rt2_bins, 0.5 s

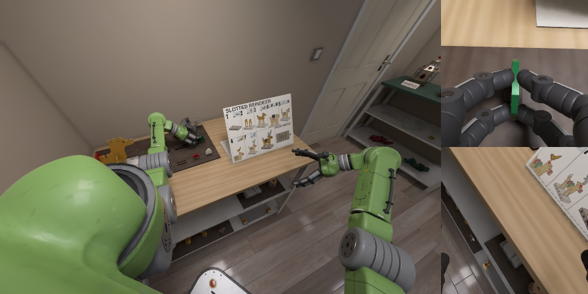R 624 -12 141, -9 78 -62, 89 34 29, 126, tips 18 -74 147, 18 74 147, -18 74 147, -18 -74 147. L 613 539 51, 60 -41 -68, -56 -83 0, 0, tips 19 9 146, 18 -8 146, -18 -9 146, -18 8 146. Base. Head 33 45. Camera 103 46 678, 59 38 -71, 54 -84 0

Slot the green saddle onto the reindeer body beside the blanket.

0 128 128 128 128 128 128 0 128 128 128 128 128 128 128 128 128 128 128 128 124 129 150 128 128 131 255 128 128 128 128 128 128 128 128 128 128 128 128 128 128 128 128 128
